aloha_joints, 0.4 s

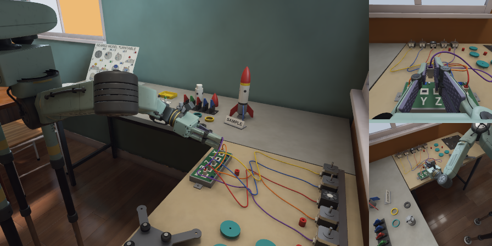R joints 30 109 -110 130 -151 106 124, 764 96 106, 90 -35 -25, -36 -93 0, 14. Torso joints 604. Base. Camera 766 -619 502, -14 89 -43, 99 16 1
[0.520, 1.907, -1.914, 2.267, -2.632, 1.853, 2.168, 0.12, 0.604, 0.000, 0.000, 0.000]

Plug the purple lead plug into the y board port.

[0.297, 1.912, -2.195, 2.199, -2.717, 1.954, 2.395, 0.00, 0.603, 0.000, 0.000, 0.000]
